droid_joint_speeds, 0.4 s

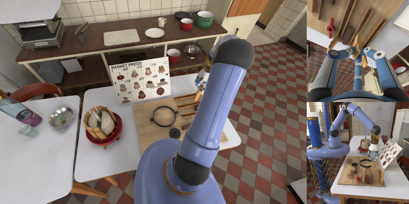R joints 35 38 2 88 -2 53 -33, 492 -290 206, 1 0 -100, 100 1 1, 5, tips 0 -14 147, 6 6 144, -7 6 144. Torso joints 578. Base. Head -13 54. Camera 11 134 833, 57 -13 -81, -22 -97 0

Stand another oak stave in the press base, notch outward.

[-0.34, -0.47, 0.07, 0.67, -0.05, -0.18, 0.27, 1.00, 0.000, 0.000, 0.000, 0.003, -0.001, 0.000, -0.003, -0.001, 0.000, 0.000, 0.000, 0.000, 0.000, 0.00, 0.00]
